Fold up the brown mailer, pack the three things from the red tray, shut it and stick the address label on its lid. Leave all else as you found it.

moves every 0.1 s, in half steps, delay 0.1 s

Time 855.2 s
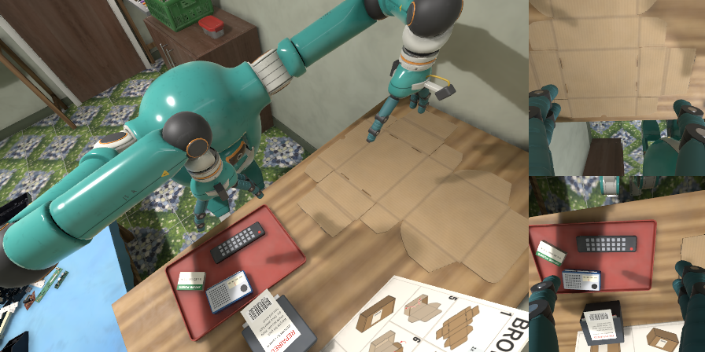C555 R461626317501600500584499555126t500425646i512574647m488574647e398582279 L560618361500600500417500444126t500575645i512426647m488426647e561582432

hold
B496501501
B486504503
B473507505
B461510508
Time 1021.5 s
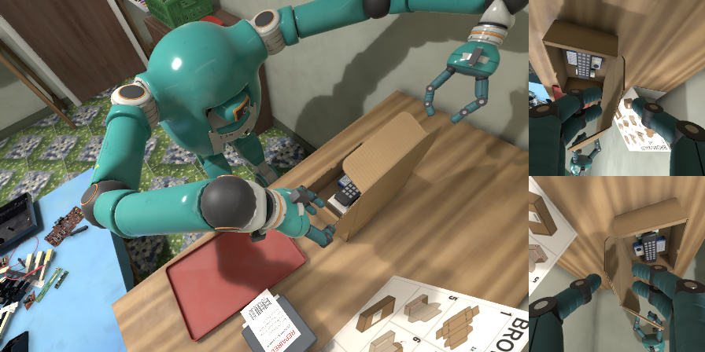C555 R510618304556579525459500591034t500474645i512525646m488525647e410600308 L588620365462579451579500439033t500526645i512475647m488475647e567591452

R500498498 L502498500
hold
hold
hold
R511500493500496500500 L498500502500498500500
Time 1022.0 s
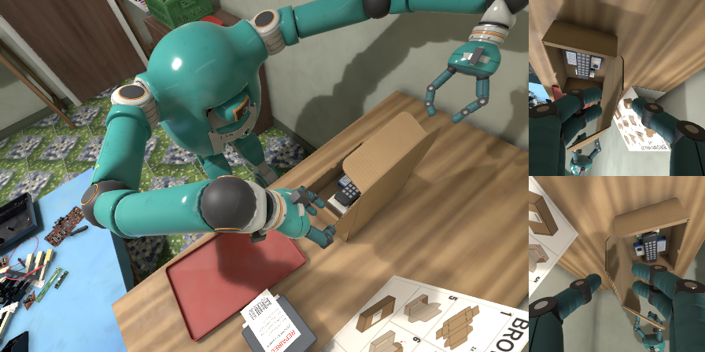C555 R510618304556579525459500591034t500474645i512525646m488525647e411600309 L588620365462579451579500439033t500526645i512475647m488475647e567591452

R517500490500494500500 L498500504500496500500
R513502493
R504502498
R500500498500500500500
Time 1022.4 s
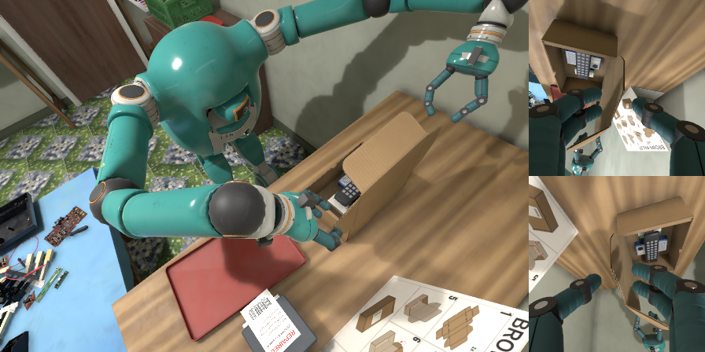C555 R513618303556579527457500590034t500474645i512525646m488525647e414600309 L588620365463579451580500440033t500526645i512475647m488475647e567590453

hold
hold
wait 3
R500500502
hold
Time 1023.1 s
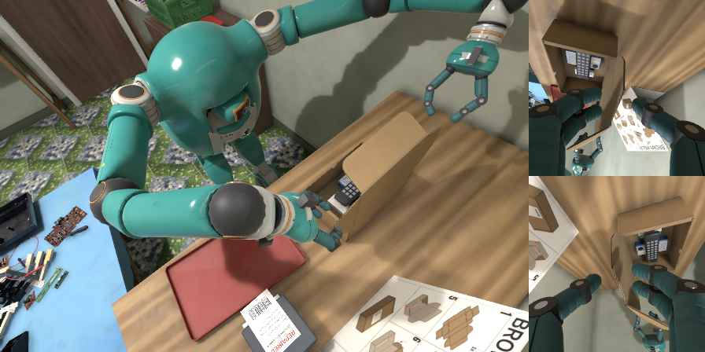C555 R513618303556579527457500590034t500474645i512525646m488525647e414600309 L588620365463579451580500440033t500526645i512475647m488475647e567590453

hold
hold
R511518505t500504500i500496500m500495500 L491520487t500496500i500505500m500505500
R523538513 L485538474
R528548515500502500500t500504500i500496500 L483548470t500496500m500505500
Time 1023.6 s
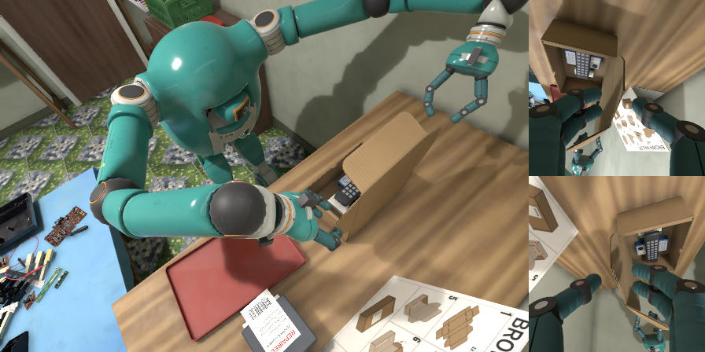C555 R514619303556579527457500590033t500474645i512524646m488525647e415600309 L587621364463579451580500440032t500525645i512475647m488476647e567591453

R526542515t500504500i500496500m500495500 L483542472t500496500i500505500m500505500
R515524510t500504500i500496500m500495500 L488526483t500496500i500505500m500505500
Rt500504500i500496500m500495500 Lt500496500i500505500m500505500
R500500500t500504500i500496500m500495500 Lt500496500i500505500m500505500
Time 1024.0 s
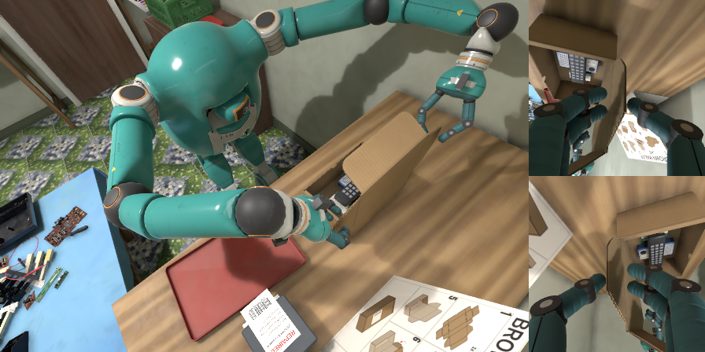C555 R519628306556579526458500591022t500479645i512519646m488519647e418605310 L584630359463579451580500440021t500520645i512482647m488482647e567595451

Rt500504500i500496500m500495500 Lt500496501i500505500m500505500
Rt500504500i500496500m500495500 Lt500496501i500505500m500505500
Rt500504500i500496500m500495500 Lt500496500i500505500m500506500
Rt500504500i500496500m500495500 Lt500494500i500505500m500506500
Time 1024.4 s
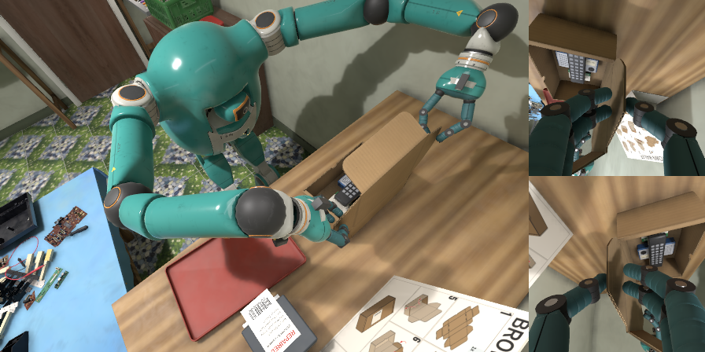C555 R519628306556579526458500591012t500485645i512514646m488512647e418605310 L584630359463579451580500440009t500515646i512488647m488488647e567595451

Rt500504500i500496500m500495500 Lt500494500i500505500m500506500
Rt500504500i500496500m500495500 Lt500495500i500505500m500503500
Rt500499500i500496500m500495500 Lt500498499i500501500m500503499
Ri500496500m500500499 Lt500490495i500506497m500510495
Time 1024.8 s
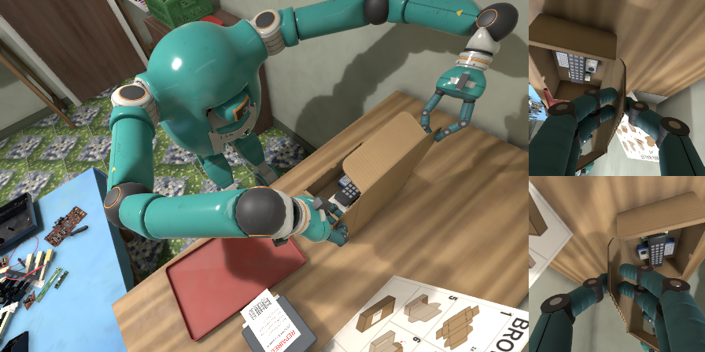C555 R519628306556579526458500591004t500488646i512510646m488508647e418605310 L584630359463579451580500440001t500511646i512493647m488491648e567595451

Ri500496500m500500499 Lt500481489i500512493m500517491
R500500500500502500500t500503499i500499500m500497499 L500500500500498500500t500476486i500517491m500521489
R495500508500516500500t500512495i500493496m500489496 L493500505500484500500i500515492m500521489
R490502519500534500500t500521490i500487493m500483493 L487502513500466500500
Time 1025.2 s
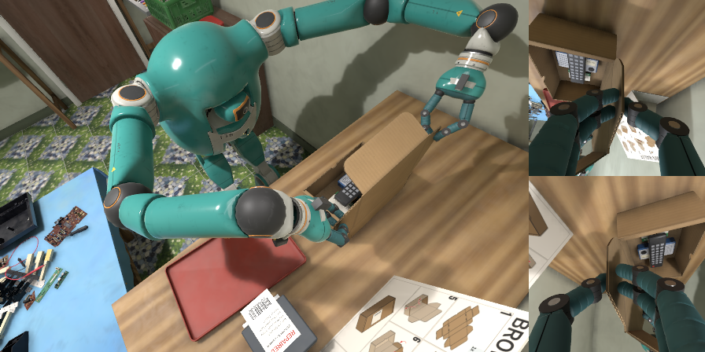C555 R519628306556579526458500591004t500486645i512507646m488507646e418605310 L584630359463579451580500441000t500509645i512496645m488493647e568595451

R485504525500544500500t500524487i500484491m500480490e453486489 L480504518500456500500
R487504527500546500500i500488494 L478504520500452500500e492474572
R489504531500552500500m500479489 L472506519500448500500e488468567
R490504537500558498500 L464506518500442502500e485468561
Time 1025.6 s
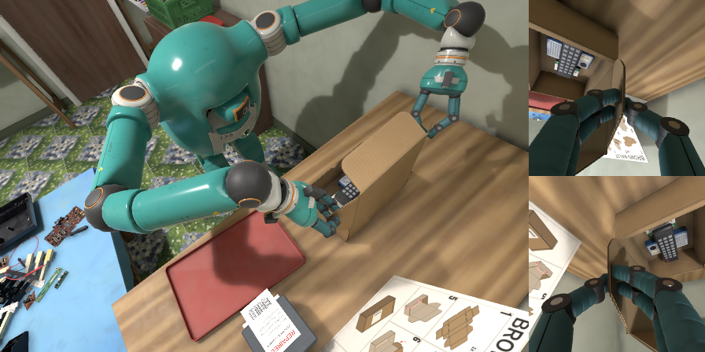C555 R517629310561579508486500599000t500489644i512502644m488506646e409602308 L580630362480579442594500467000t500509645i512496645m488493647e567591466

R493504545500558496500e510504501 L456508517498440502500
R502502551500556496500e532514504 L451508511498444502500
R510502551501552494500 L448506500498448502500
R519500548499546494500 L451506492496454500500
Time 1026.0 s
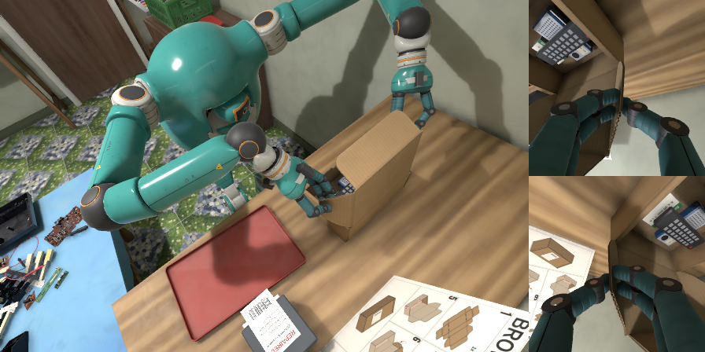C555 R515630319561577482528501596000t500490644i512503644m488505646e410602308 L572631365506578437600499509000t500509645i512496645m488494646e564585476

R523500543498538496500i500487493m500482490 L455504487496462500500
R524496535498528496500 L464502484496472500500i500518491m500516491
R521496525498520496500i500484491m500484491 L472500483496482500500
R515496514500510498500i500482490m500486492 L481500488498492500500i500521489m500514492
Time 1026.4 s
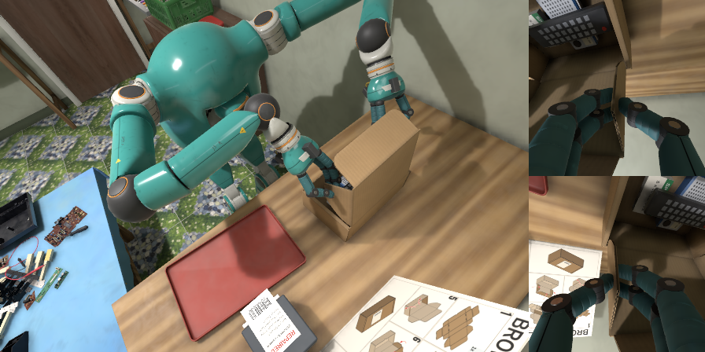C555 R519630327555575463555500583000t500490644i512506645m488502645e423600312 L563632363525575439593500538000t500509645i512492646m488497645e565584472

L491500493
hold
Rt500521489i500480489m500487493
R503500506498496500500 L494504497498502498500i500522488m500513493
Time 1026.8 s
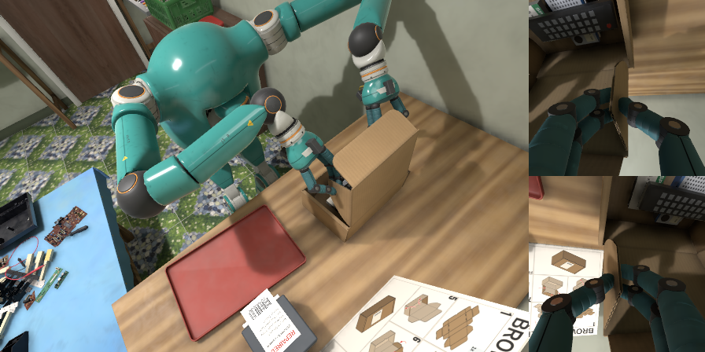C555 R520630328554574460560500580000t500490644i512507646m488501645e426600313 L562631362528574439591500542000t500509645i512492647m488497645e565584469

R496508514492496495500 L489512507495504493500
R487518523489496491500 L482522516489504491500
R485522526487494489500 L480528520487504489500
R485522525485494488500i500479488m500488493 L482530518487506489500
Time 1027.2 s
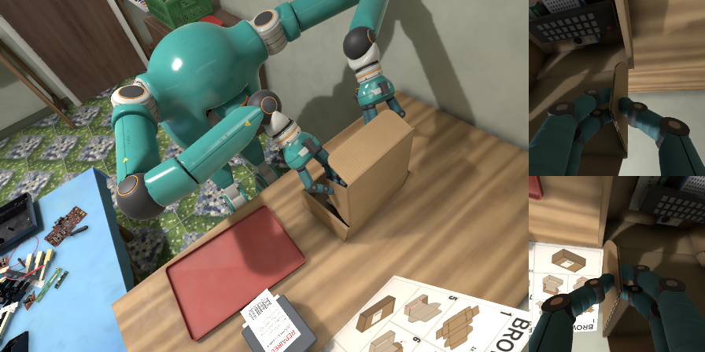C555 R518632330557570457559501580000t500490644i512507646m488501645e425602312 L560633364531570436591499542000t500509645i512492647m488497645e565585472

R485526523487494490500 L484532518489506489500
R486528519489492493500 L488536519493506491500
R486530517491492495500 L488538519493506491500
R486528515491494495500 L490536517493506491500i500523487m500512494
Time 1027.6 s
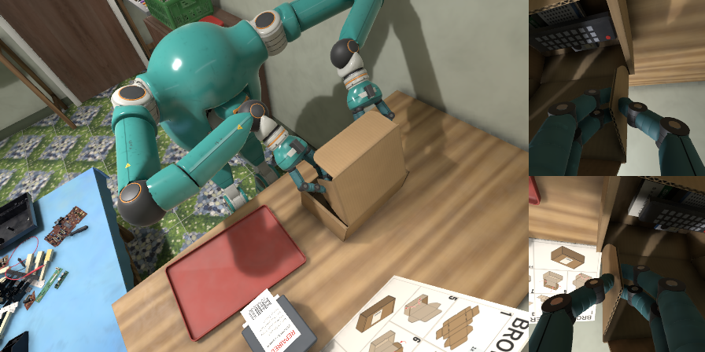C555 R515638334564560452557505582000t500490644i512507646m488501645e423607311 L557638368534561428592495539000t500508644i512492647m488497645e565588478

R495516509i500478487m500489494 L495524509
R499506506 L498514504
hold
R504500502
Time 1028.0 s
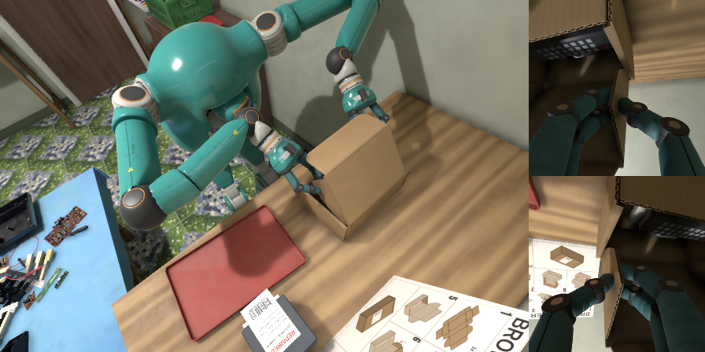C555 R512641335566556450556507583000t500490644i512507646m488501645e422610311 L556642371535556425592492538000t500508644i512492647m488496645e565590481

Rt500515493i500483491m500492496
Rt500504498i500495498m500498499
Rt500499500i500501500m500501500
Rt500498500i500502500m500502500 Li500524486
Rt500497500i500503500m500503500
Rt500496500i500505500m500506500
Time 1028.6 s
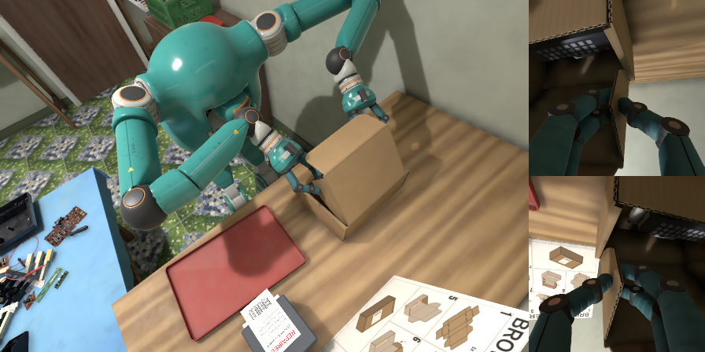C555 R513642336566556451556507583002t500487645i512509647m488503645e422610311 L556642371535556425592493538000t500508644i512492647m488496645e565590481

Rt500486500i500514500m500519501
Rt500475500i500521500m500525502
Rt500472499i500520500m500523501
Rt500484500m500517501 Lt500479489i500524485m500512495
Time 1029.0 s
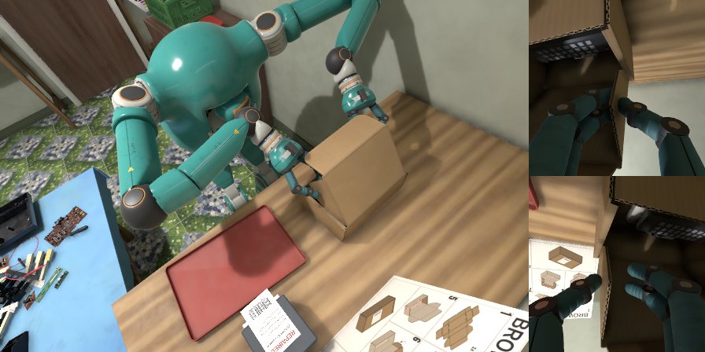C555 R513641336566557451555507583044t500464645i512527647m488525647e422610311 L556643371535556425592493537000t500508644i512492647m488496645e565590481

Rt500499500m500509500
Rt500506501
hold
hold
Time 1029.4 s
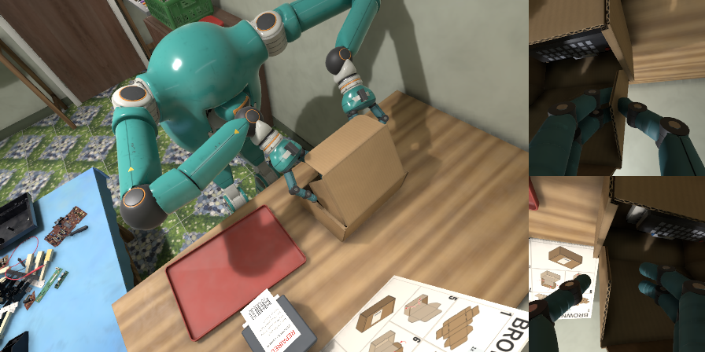C555 R513641336566557451555507583053t500463645i512534647m488533647e422610311 L556643371535556425592493537000t500508644i512492647m488496646e565590481

R496498500500498500500
R485488506500488504500t500501500
R475480509501478508500 Li500525484
R469474507503468510500e435458485
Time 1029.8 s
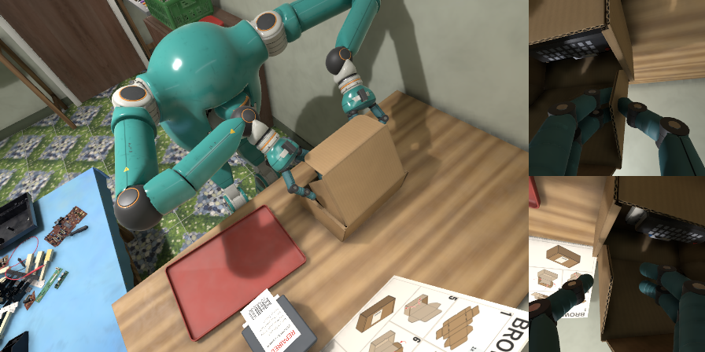C555 R511640337568558455550508586052t500464645i512534647m488534647e420609311 L556643371535556425592493537000t500508644i512492647m488496646e565590481

R466470500504458515500e415452485
R463466492502452514500e397456486
R462462484500450516500
R472442481487456523500
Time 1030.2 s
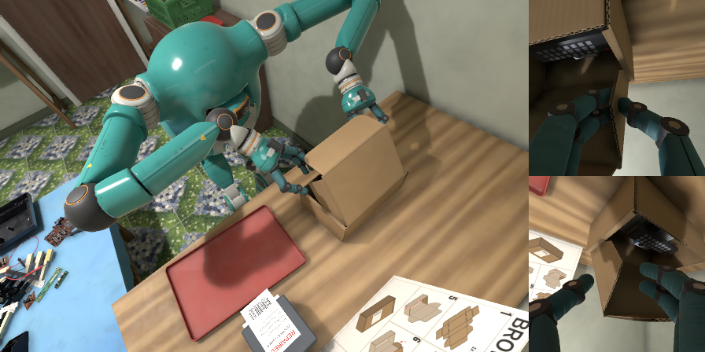C555 R502632337572567482514511598052t500465645i512534647m488534647e397597307 L556643371535556425592493537000t500508644i512492646m488496646e565590481

R486426484477462530500
R495420491470466533500
R506424499470468535500
R536442516470470535500
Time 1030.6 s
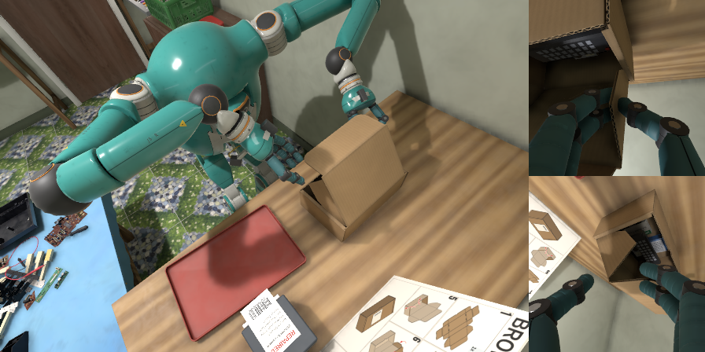C555 R500617335561578485487528595052t500465645i512534647m488534647e397586309 L556643371535556425592493537000t500508644i512492646m488496646e565590480

R569460534470476533500
R589474546470480533500 Lt500480490i500526484
R595482551472482531500e640454576
R597486553473484527500
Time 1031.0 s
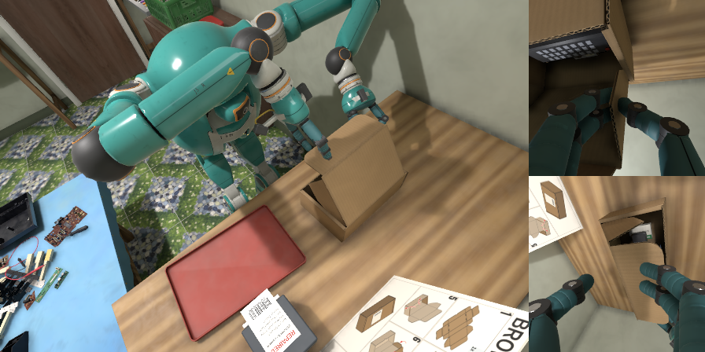C555 R517609344540588476458541581052t500465645i512534647m488534647e430572322 L555643371535556425592493537000t500508644i512492646m488496646e565590480

R591492548473486525500
R574514536478488520500
R552532524487492513500
R525542511493496505500 Li500527483m500511495
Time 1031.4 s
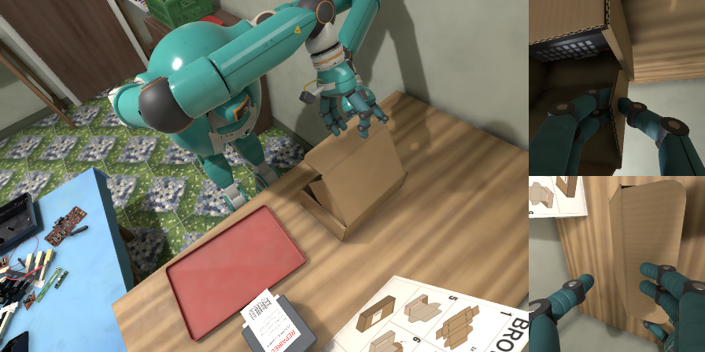C555 R532610352529590466445545571052t500465645i512534647m488534647e448570337 L555643371535556425593493537000t500508644i512492647m488496646e565590480

R506540503
R498534500502500500500
R498524502
R500514502
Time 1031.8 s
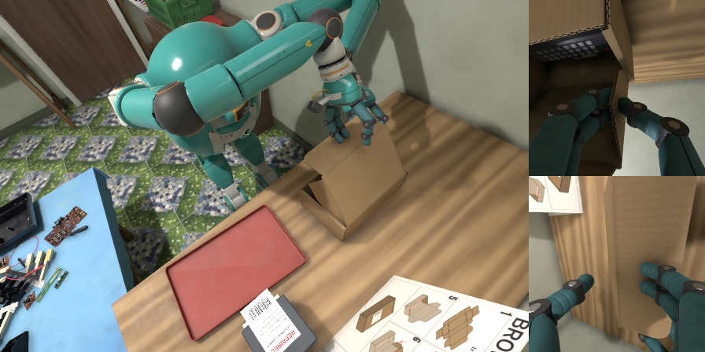C555 R534618353528590466444544570051t500465645i512533646m488533646e452574339 L555643371535556425592493537000t500508644i512492646m488496646e565590480

Rm500501500
hold
Ri500502500m500503500
Rm500503501 Lt500486493i500520489m500508497
Ri500503501 Lt500496498i500506497m500502499
Rm500504501 Lt500501500i500499500m500499500
Lt500502500i500498500m500498500
Lt500503500i500497500m500497500
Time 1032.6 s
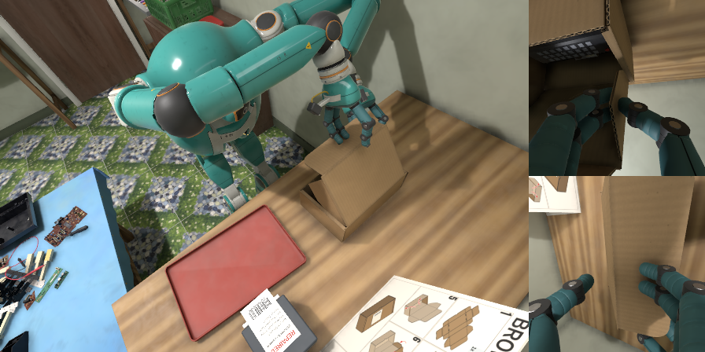C555 R534618353528590466443544570051t500465645i512533646m488533646e452574339 L555643371535556425593493537000t500509644i512491647m488495646e565590480

Lt500504500i500496500m500495500
Lt500515501i500486500m500483500
Ri500503500 Lt500522501i500480499m500473499
Rm500504500 Lt500527501i500477500m500463498
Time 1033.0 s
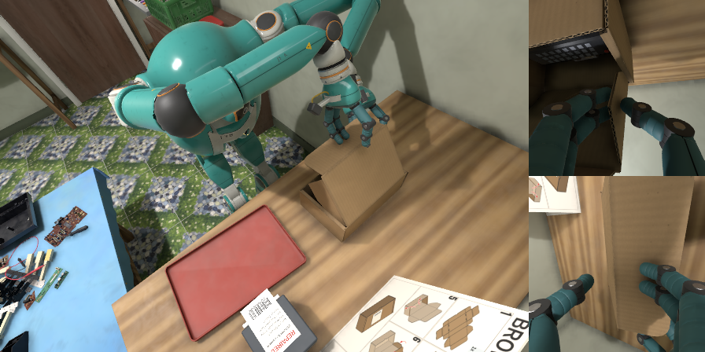C555 R534618353528590466444544570052t500465645i512534647m488533647e452574339 L556643371535557425593492537010t500515645i512486647m488489646e565591480

Lt500525500i500475500m500464497
Rm500504501 Lt500516500i500482500m500466495
Lm500475495
Ri500502501 Lm500485497
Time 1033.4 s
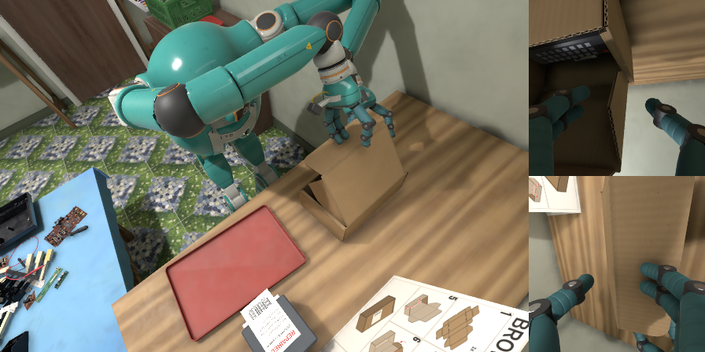C555 R534618353528590466444544570052t500465645i512534646m488534646e452574339 L556643371535557425593492537073t500544646i512459647m488449644e565590480

Lm500495500
L500498502502502500500m500501501
L496488514504510500500m500506503
L495480528508520501500t500501500m500510503
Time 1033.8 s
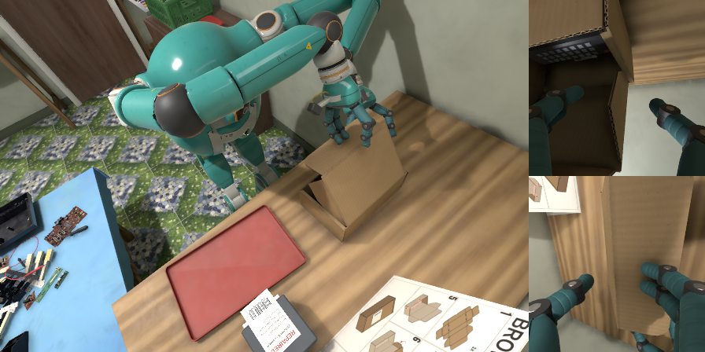C555 R534619353528590466444544570053t500465645i512535647m488535647e452574339 L556643371533557425593492535084t500546646i512454647m488436642e564589482

L496474532512530501500m500513504
Ri500500499m500502500 L502472532514538502500m500513503
Ri500499500 L509474529512538501500m500510502
L513476524508536501500
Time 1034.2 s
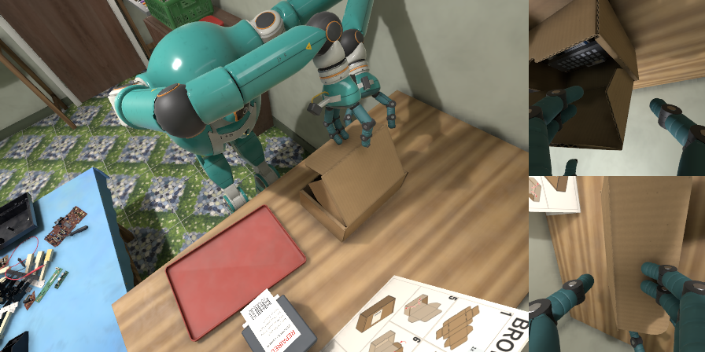C555 R534619353528590466444544570054t500465645i512536647m488535647e452574339 L555638377518563425598490515079t500547646i512454647m488448646e559585493

Ri500499500m500501500 L520478522508536499500
L542478507519538496500m500502500
Rm500500499 L568480487533540492500
L578484470538546486500
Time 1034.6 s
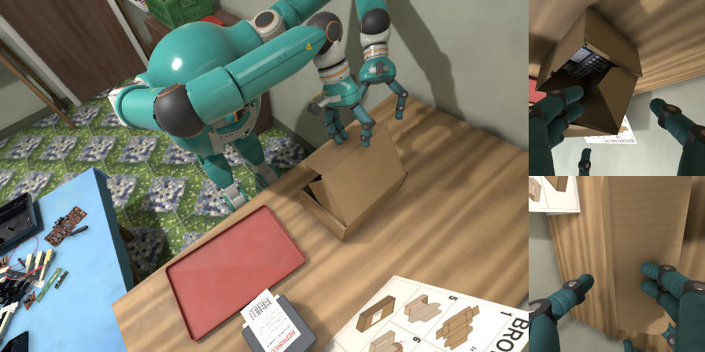C555 R534619353528590466444544570053t500465645i512534647m488536647e452575339 L562632381497573431598489484076t500547646i512454647m488453646e559584493

L573490456533558477500e542498380
Rm500499500 L567498443525570471500e533496371
L554506434516576466500e524508372
L542514430508578463500e513516385
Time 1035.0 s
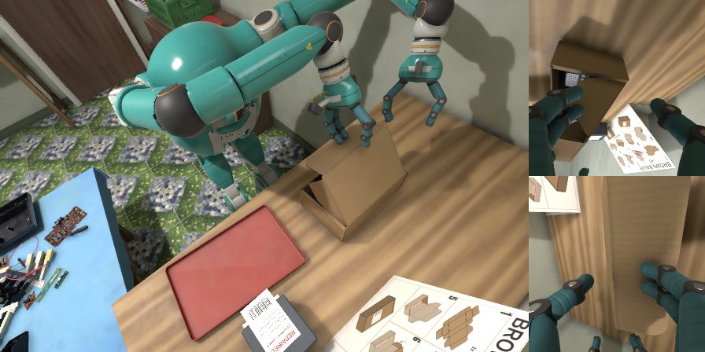C555 R534619353528590466444544570053t500465645i512534647m488535646e452574339 L576630373486586451582483445076t500547646i512454647m488454646e565584473

L538518432504580462500e502514388
Re498494502 L532516431502580462500
L514518427502580464500
L492522425504578466500
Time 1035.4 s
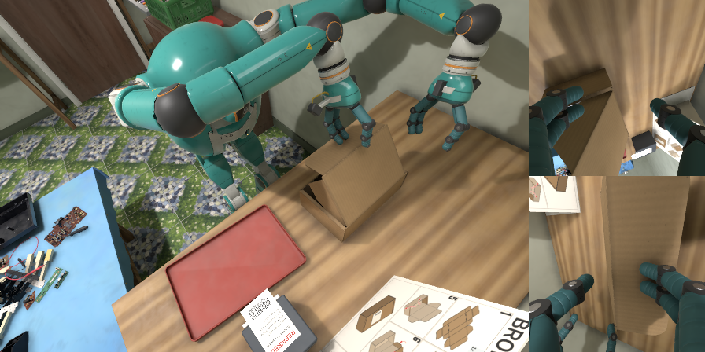C555 R534619353528590466444544570052t500465645i512534647m488534646e452574339 L585634356484593466521470407076t500547646i512454647m488454646e565588442

L460528421506578468500
L435532418508578469500
Ri500501500 L424532419508576469500
L424532423507574471500
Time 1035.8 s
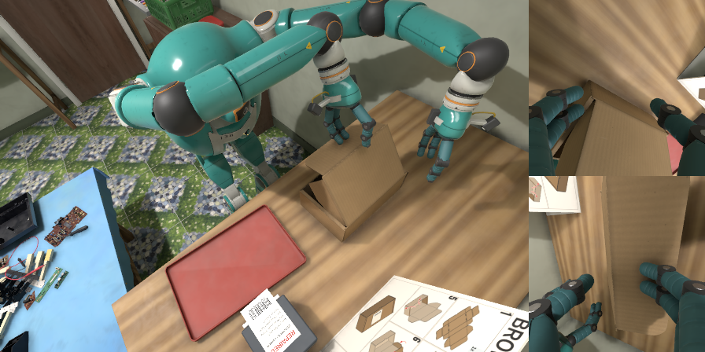C555 R534619353528590466444544570052t500465645i512533647m488534646e452573339 L577639341488597478466475409076t500547646i512454647m488454646e559590425

L426534425507572473500
L431542436507564477500
Ri500502500 L449558468504542484500
Rm500500501 L466570498501520492500
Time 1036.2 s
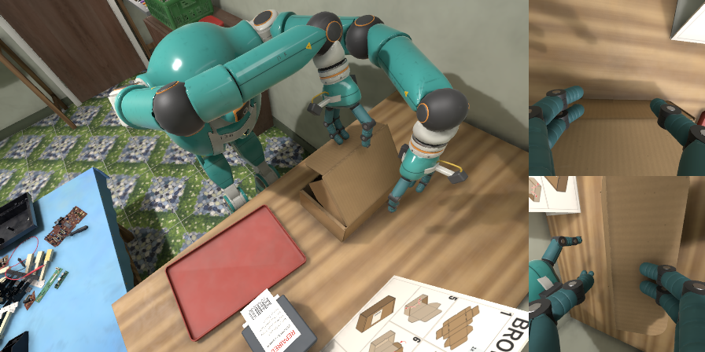C555 R534619353528590466444544570052t500465645i512534646m488534646e452574339 L561647326499599487421491440076t500547646i512454647m488454646e547593407

L478560516500506498500
L482542520e518506522
Ri500499500 L484522518
Ri500499500 L486508517
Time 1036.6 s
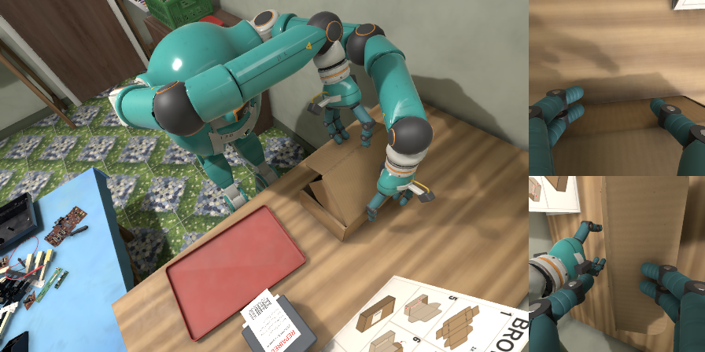C555 R534619353528590466443544570052t500465645i512535646m488534647e452573339 L555660327501599488415495448076t500547646i512454647m488454646e550597409

L493506511
Rm500501500
L500502502
Lt500499500
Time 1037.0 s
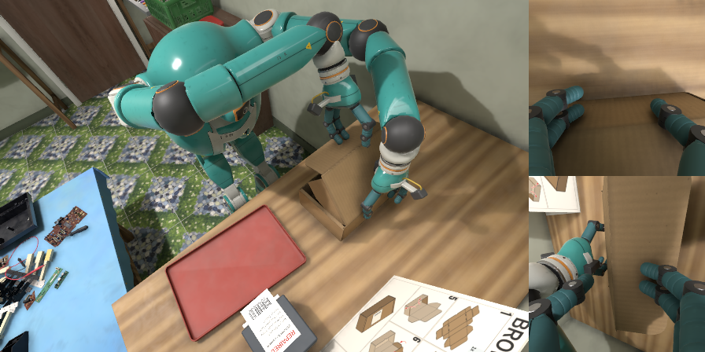C555 R534619353528590466444544570052t500465645i512534646m488534647e452573339 L553661329501599488415494447076t500548646i512454647m488454646e552596411

R500502500
R498512500504500502500
R494522499507500507500
R494526497507500507500m500502500
R494526499506500505500
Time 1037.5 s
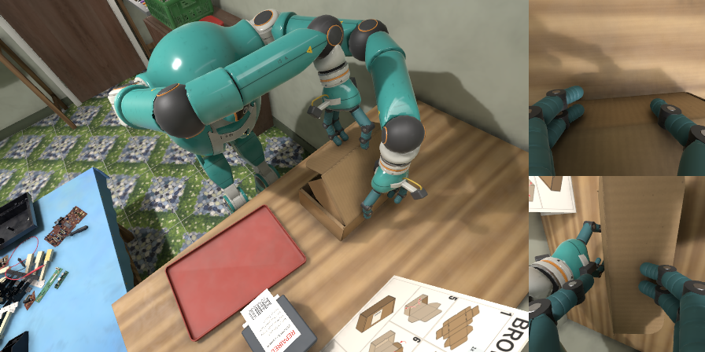C555 R533621353526591469443541571051t500465645i512534646m488533647e452575338 L553661330501599488415494447076t500548646i512454647m488454646e552596411

R494526499506502505500 Lt500499500
R496526498507502507500m500503500
R500530496513500511500
R505532494515500512500
